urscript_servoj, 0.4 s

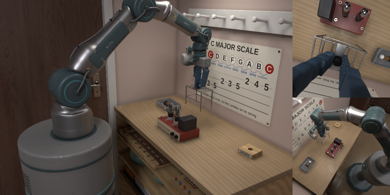R joints 0 43 73 0 63 7, 697 2 1081, 1 0 -100, 12 99 0, 18. Torso joints 265. Base. Camera -268 -921 1483, 54 77 -34, 82 -57 -1
servoj([-0.0048, 0.7528, 1.2728, -0.0038, 1.1044, 0.1269])
rq_move(204)
set_torso([0.265])
set_base([0.000, 0.000, 0.0000])

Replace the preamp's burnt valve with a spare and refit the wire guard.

servoj([-0.0252, 0.5356, 1.5052, 0.0059, 1.0884, 0.1429])
rq_move(255)
set_base([0.000, 0.000, -0.0001])
